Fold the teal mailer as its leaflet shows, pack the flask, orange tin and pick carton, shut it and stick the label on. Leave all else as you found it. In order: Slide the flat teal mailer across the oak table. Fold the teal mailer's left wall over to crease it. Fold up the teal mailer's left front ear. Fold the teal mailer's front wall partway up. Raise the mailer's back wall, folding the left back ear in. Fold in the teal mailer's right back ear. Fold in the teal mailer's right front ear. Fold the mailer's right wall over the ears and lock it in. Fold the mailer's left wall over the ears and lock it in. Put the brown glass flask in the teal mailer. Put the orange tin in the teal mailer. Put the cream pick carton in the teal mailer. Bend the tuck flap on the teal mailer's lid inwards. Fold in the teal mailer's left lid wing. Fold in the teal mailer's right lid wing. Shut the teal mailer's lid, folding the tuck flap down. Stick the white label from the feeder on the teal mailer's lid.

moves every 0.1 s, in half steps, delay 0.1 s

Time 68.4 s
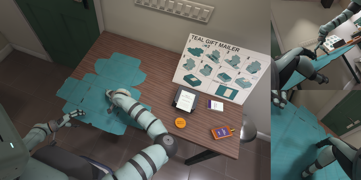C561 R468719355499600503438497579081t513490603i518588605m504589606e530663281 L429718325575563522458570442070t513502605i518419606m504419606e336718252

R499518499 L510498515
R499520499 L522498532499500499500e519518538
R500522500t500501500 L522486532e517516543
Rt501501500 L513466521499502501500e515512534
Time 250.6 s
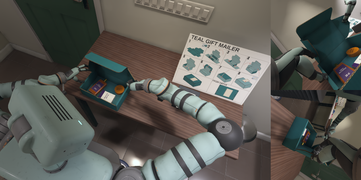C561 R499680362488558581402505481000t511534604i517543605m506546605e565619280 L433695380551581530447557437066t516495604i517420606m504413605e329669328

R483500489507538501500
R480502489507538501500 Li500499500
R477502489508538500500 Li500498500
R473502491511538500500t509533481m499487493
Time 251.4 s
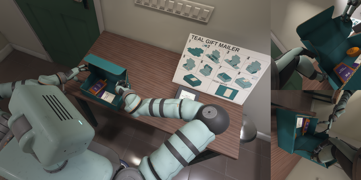C561 R488681359532550580407501536000t512533604i517542605m501545604e555619294 L433695380551581530447557437066t517495604i517420606m504413605e329669328

R462496522503536503500
R463496531503532503500m503492496
R468498533503528503500 Li501499499
R474498530501522501500t505532481i497476486
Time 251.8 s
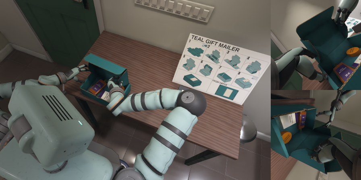C561 R481681364550550571419498558000t514535604i518545606m503543604e542621307 L433695380551581530447557437066t517495604i517420606m504413605e329669328

R484498523500514500500
Li501500500
R508498486501488499500 Li501501501
R525500463503470497500t502527485i497477488m501494496e558492459 Li501502501
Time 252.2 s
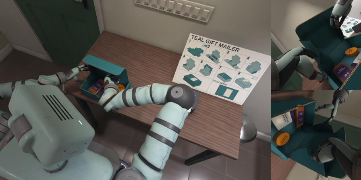C561 R480681366552550569421499561000t515535604i518545606m503543604e540622309 L433695380551581530447557437066t516495604i518420606m504413605e329668328

R532498461500462497500t501512495i499490496m500497498
R530496471497462497500t500499500i500501500m500499500 Li500501500
R526496481494462497500t500499500m500500499 Li500499500
R525498485491462497500t501499500i500502500m500501499 Li500499500
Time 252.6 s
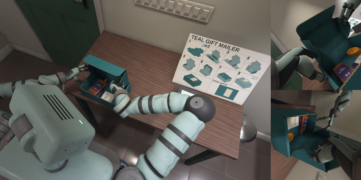C561 R485681360535550579408501539000t514533604i519546606m503545605e551620300 L433695380551581530447557437064t517495604i518422607m504413605e329669328

R525492480493468499500t501499500i500503500m500501499
R523486467496476499500t500497500i500505500m500504500 Li500499500
R523480453496482499500t499489500i499511500m500511501
R521476446499486499500t498489500i499509500m500511501
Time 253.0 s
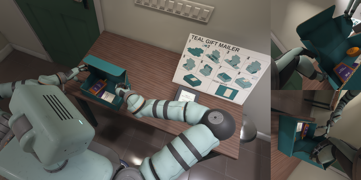C561 R490678353516553583401504517009t515528604i518551606m503550604e562616283 L433695380551580530447557437065t517495604i518421607m504413605e329669328

R515484461499492499500t498493500m500507501 Li500499499
Rt499498500i500502499 Li500498499
hold
R499498501 Li500499500
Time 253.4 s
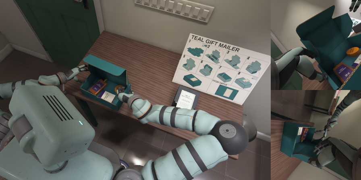C561 R492677348513553584401505513023t513522604i518557605m503557605e564614277 L433695380551580530447557437065t516495604i517420606m504413605e329669328

Li500501500
hold
hold
hold
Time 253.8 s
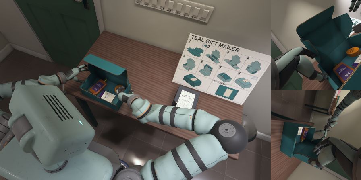C561 R492677348514553583401505513022t513522604i518557605m503557605e564614277 L433695380551581530447557437065t517495604i517421606m504413605e329669328

Li500501501
R501498499
Li500502501
hold
Li500501500
Li500499499
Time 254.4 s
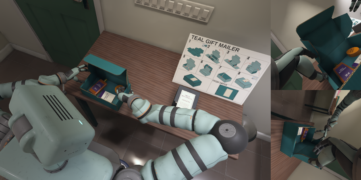C561 R492677348514553583401505513022t513522604i518557605m503557605e564614277 L433695380551581530447557437064t517495604i517423607m504413605e329669328

R506498500497502506500t500495500i500505500m500505500 L503498500
R514496500489508517500t500489500i500511500m500511500 L503478500501502499500i501498499
R518494498484512526500t500487500i500513500m500513500 L503466500503508500500t497494501i501501500m500506500
R521492495482514527500 L503470503504518501500t497486501i501505499m500511500
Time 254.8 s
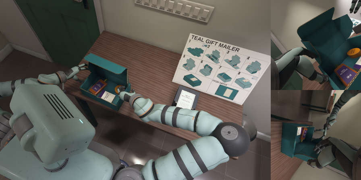C561 R494677348512561579402495518040t513513604i518566605m503566605e566616274 L434692380552580529445557439069t516500604i517423606m504414605e328665329

R521494495482514527500 L503482506504528501500t497487500i500508499m500512500
R523496497482514527500 L502492507504532501500t498491499i500508499m500512500
R523496499482514527500 L502496510506534503500t499491500i500510500m500512500
R523494499482516527500 L500496511506536503500t500491500i500512500m500512500
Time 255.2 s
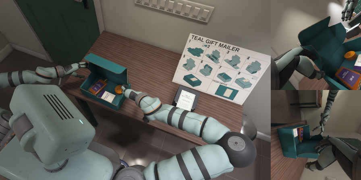C561 R499676347505573568407478531050t513508604i518571605m503571605e569618268 L435690382556580520432558455041t513485604i517433605m504430605e329651334

R521494498482516527500 L500494511504534501500t500491500i500512500m500512500
R523496497482514530500 L499494510504534501500t500492500i500510500m500512500
R523496497482514530500 L500496508504534504500t500497500i500505500m500510500
R523496499482514527500 L500496508503534506500t500497500i500503500m500505500
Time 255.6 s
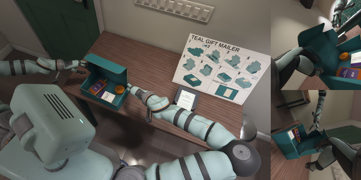C561 R503676347495582558418464545050t513508604i518571605m503571605e571619263 L435689385559581508422559477018t513476605i517446605m504444605e335639340

R518498501484514526500 L502500507504536504500t500496499i500504499
R514498505484514526500 L502504507504536504500t502483494i500512496m500505498
R510500512481514526500 L500506506503534503500t503474488i500518493m500509496
R505504518481514526500 L499510504503534503500t502481492i500512495m500507497
